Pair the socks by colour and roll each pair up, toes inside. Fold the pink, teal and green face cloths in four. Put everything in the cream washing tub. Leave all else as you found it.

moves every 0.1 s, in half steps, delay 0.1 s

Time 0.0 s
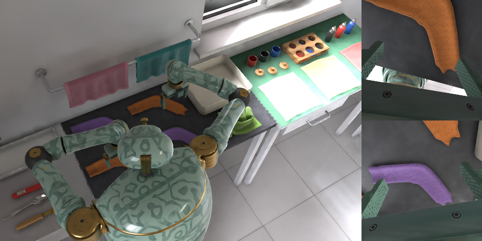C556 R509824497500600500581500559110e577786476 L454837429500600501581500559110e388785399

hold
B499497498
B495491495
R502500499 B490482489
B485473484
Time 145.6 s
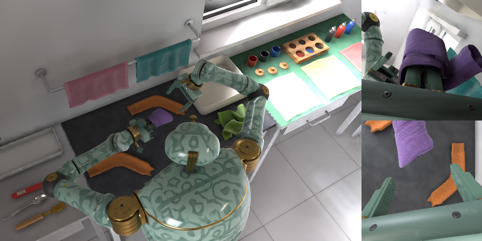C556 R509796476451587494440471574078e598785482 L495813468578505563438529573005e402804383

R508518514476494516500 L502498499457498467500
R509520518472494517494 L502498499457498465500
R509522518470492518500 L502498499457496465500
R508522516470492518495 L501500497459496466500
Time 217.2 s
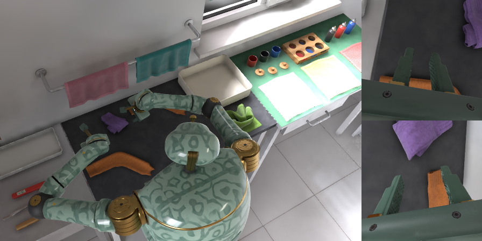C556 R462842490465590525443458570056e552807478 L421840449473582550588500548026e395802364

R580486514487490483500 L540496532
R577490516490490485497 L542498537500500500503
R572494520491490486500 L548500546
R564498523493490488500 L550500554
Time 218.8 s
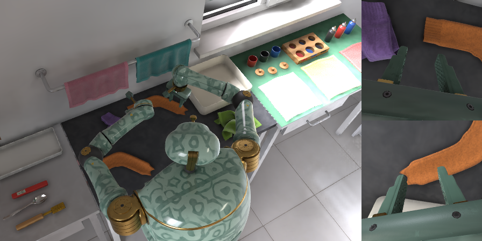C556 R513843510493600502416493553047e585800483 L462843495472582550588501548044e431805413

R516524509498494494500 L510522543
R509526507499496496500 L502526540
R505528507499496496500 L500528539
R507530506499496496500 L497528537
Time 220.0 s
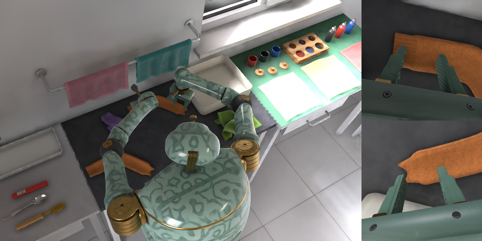C556 R518855514500600500411500546047e584805482 L465854513473582550588500547047e448806420

R501500497 L500500500
R499504498 L500504500
R498508501 L498508501
R496514501 L494512500
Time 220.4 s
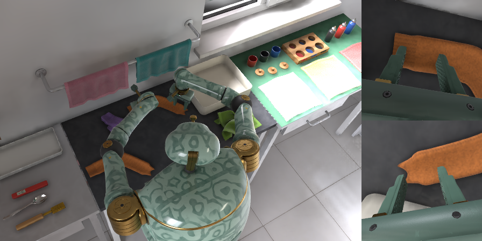C556 R518855514500600500411500546047e584805482 L465855513473582550588500547047e449806420

R494518502 L492514501
R493520503 L492516501
R494518502502498499500 L494516502502498499500
R496516500 L494514502
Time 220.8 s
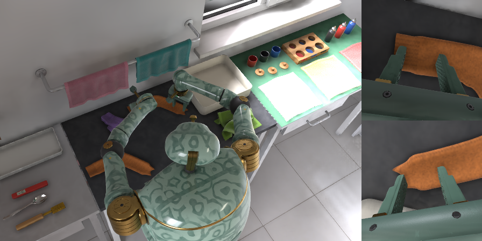C556 R517859515500600500411500546047e583807481 L463859514473582550588500547047e449808420

R496512500 L496508501
L497504499
hold
R502498499500500500497
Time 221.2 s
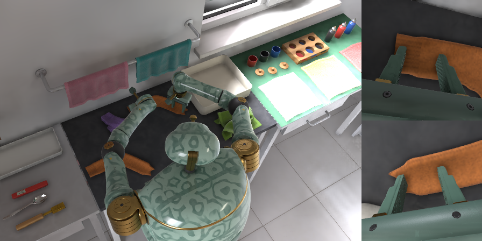C556 R516862515500600500411500546047e581809481 L462861514473582551588499548047e450809420

hold
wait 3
R500500500
R500502500 L500500500
R499504498 L499502503
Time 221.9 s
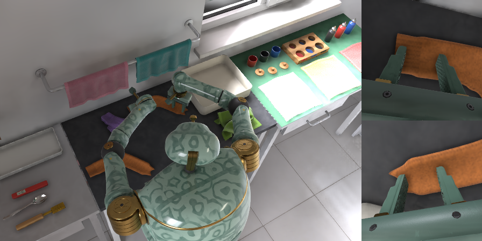C556 R517862515500600500411500546044e581809481 L462861514473582551588499548047e449809420

R499504498 L499504503
R499504498 L499504503
R501506497 L498504501
L498504501
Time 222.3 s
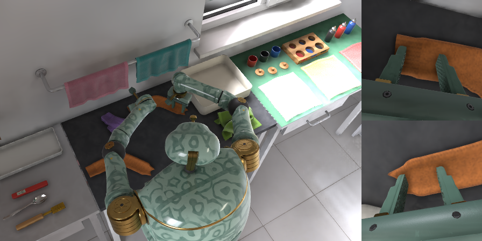C556 R516863515500600500411500546044e581809481 L462861515473582551588499548047e450809420

L499504503
R498506501500500500495 L500504504500500500493
R496506501 L503504503
R494506502500500500494 L506504504500500500495
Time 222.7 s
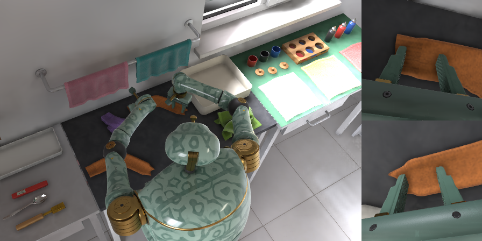C556 R516863515500600501411500546040e581809481 L462862515472582551588500548040e451809420

R494504502 L508504503
R494504502498500501495 L508506503499500498494
R493506503 L506506504
R493506503500500500494 L506506504499500498494
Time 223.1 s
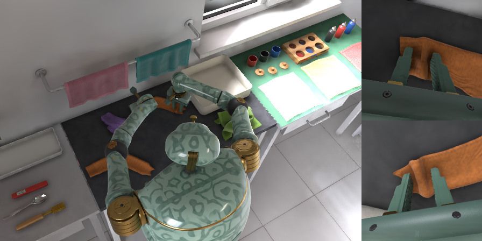C556 R515863515500600500411500546029e580809481 L463862516472581551588500548029e453808421

R493504503 L508504505
R493504503500500500494 L508506505500500500494
R493506503 L508506505
R493504503500500500494 L505506502500500500494
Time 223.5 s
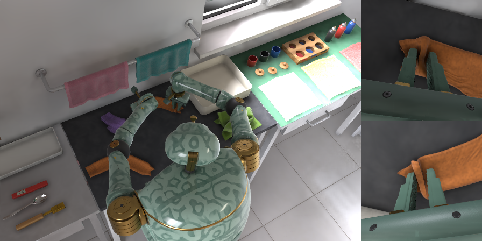C556 R514863516500600500411500546017e578809481 L464862517472581551588500548017e455808422

R493504505 L508506503
R493506505500500500497 L508506503499500498497
R493506503 L508506505
R496506501499500498495 L506506504499500498495
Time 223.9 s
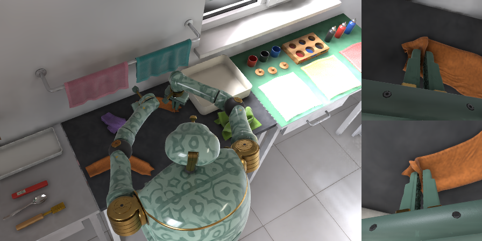C556 R513863517500600500411500546006e577809481 L465862517472581551587500548007e457808422

hold
R498504501500500500500
R498506501
hold
hold
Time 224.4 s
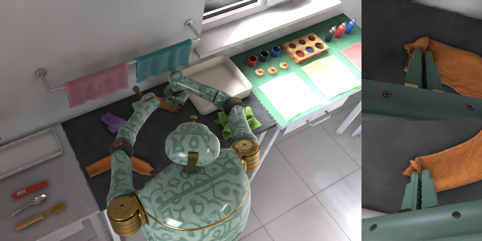C556 R512863517500600500411500546003e576809481 L466862518472581551587499548004e458807422

R500506500
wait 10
R501500497 L501498497
R502492495 L502492495
R505478492 L503478492498500501500
R506464489 L506464487
R508454486 L509454484
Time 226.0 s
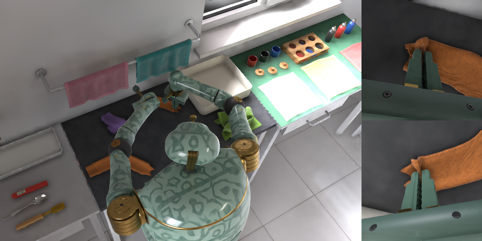C556 R512861516500600500411500546003e577808481 L466860517472582550588500548004e456807422

R508450482 L509452479498502501500
R512452474 L509454473
R512454463 L509456462
R512462453497500499500 L511464451
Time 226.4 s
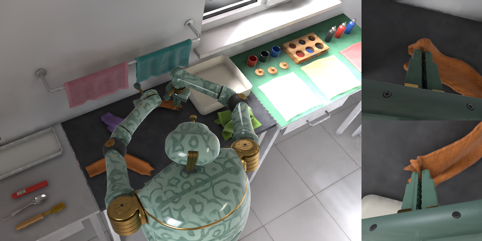C556 R514851513500600501411500546003e581803483 L468850513473582550588500547004e450806421

R512468442 L511470440498498501500e458504484
R513476433 L510478432e456506480
R513478427 L510480425497498499500e458508480
R509480424 L509484422e459510477
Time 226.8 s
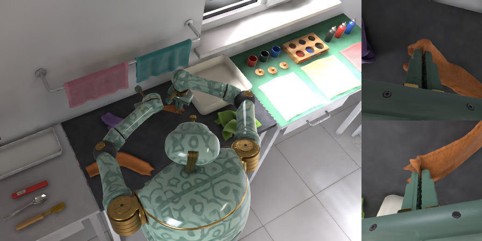C556 R517844501500600500411500546003e587799483 L470843501472582550588500548004e441807418

R503482424 L502484422498498501500
R492488428 L491488426498496501500
R478492431 L478494431
R460496436 L460500436
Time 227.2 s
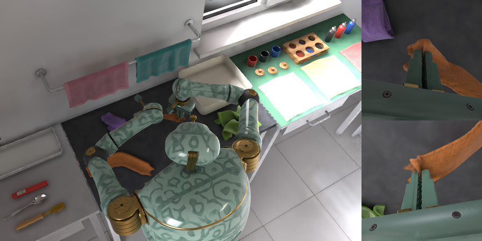C556 R517841486500600500411500546003e589796483 L471840486472582550587500549004e432808413

R449500438 L447502439
R440502439 L439504440
R437504441 L437506441498498501500
R435504443499498503500 L437508441498496501500
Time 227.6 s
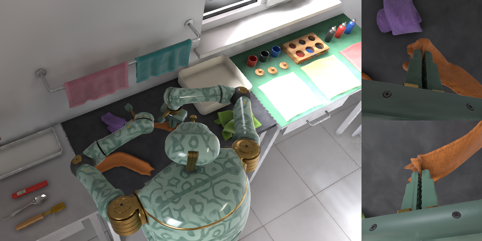C556 R507841473501600500411501546003e579795484 L461839473472582550587500549004e420810404

R435504443e427508494 L435506441
R437504443e425508488 L435506441
R437504441e423504484 L435506443500498500500
R437504441e422502481 L435504441
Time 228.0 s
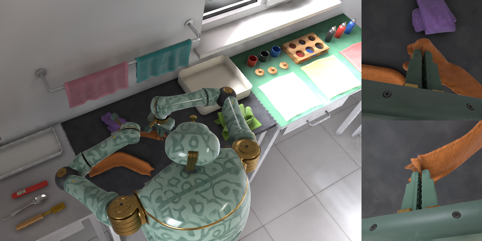C556 R494842462500600500411500545003e563795483 L447841461471582549586500551004e408810390

R437506441 L435506441
R438506444 L438506444500498500500
R443508447500498500500 L446510448
R456514453 L454514453
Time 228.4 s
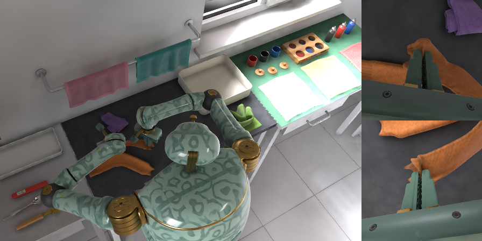C556 R480843450500600500411500545003e547795479 L434842449470582549586500551004e400809373

R467520459 L465520458498498501500
R481528467 L479526467
R492532473 L490532474
R497530480 L496532478
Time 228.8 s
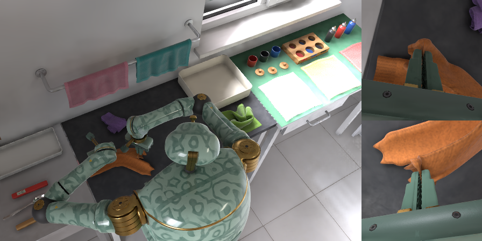C556 R473848441501600500411501545003e537797474 L426846441470582548585501552004e396809360

R500528483e496530491 L499528481
R501520487 L499522487
R501514491 L501514491
R500506496 L500506496
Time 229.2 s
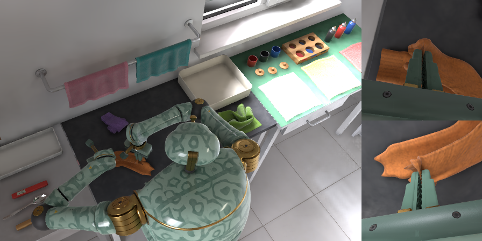C556 R472854437500600500411500545003e536803472 L425852437470582548585501552004e396811355

hold
hold
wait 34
R501502497 L503502497
R502506495 L502506493
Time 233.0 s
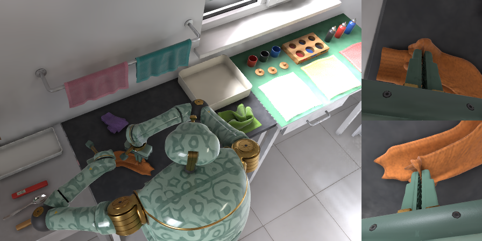C556 R472854437500600500410500545003e536803472 L425853436470582548585501552004e396811354

R503510492 L503510490502500499500
R503512490 L504514488
R504514488498500501500 L505516485
R505514490 L504514488
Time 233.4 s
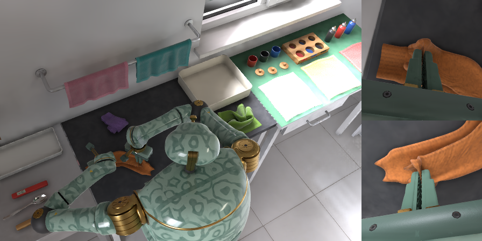C556 R473856436500600500410500545003e536805471 L426855435470582549585500552004e397812352

R503516492 L503514490
R502516495 L503516492
R502514495 L502514495
R501510497 L501510497
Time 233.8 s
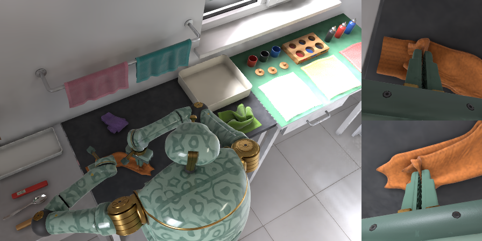C556 R473860434500600499410500545003e536808471 L426859433470582549585500552004e397813350

R502506499
L501502497
hold
hold
